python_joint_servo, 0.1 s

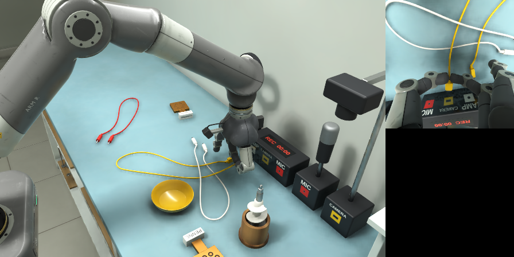R joints -10 40 -3 83 -15 64 -97, 693 85 42, 4 0 -100, 7 100 1, 0, tips 0 -14 157, 30 96 176, 0 10 159, -30 108 170. Torso joints 622. Base. Camera 317 -575 689, 28 77 -57, 94 -34 0
arm.servo_j([-0.171, 0.692, -0.053, 1.457, -0.265, 1.121, -1.692])
arm.gripper.move(0.000)
arm.move_thumb(0.000, -0.014, 0.157)
arm.move_index(0.030, 0.096, 0.176)
arm.move_middle(0.000, 0.010, 0.159)
arm.move_ring(-0.030, 0.108, 0.170)
torso.move(0.622)
base.move(0.000, 0.000, 0.000)

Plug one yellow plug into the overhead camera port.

arm.servo_j([-0.158, 0.697, -0.046, 1.445, -0.270, 1.139, -1.723])
arm.move_thumb(0.000, -0.007, 0.153)
arm.move_middle(0.000, -0.002, 0.152)
arm.move_ring(-0.030, 0.108, 0.171)
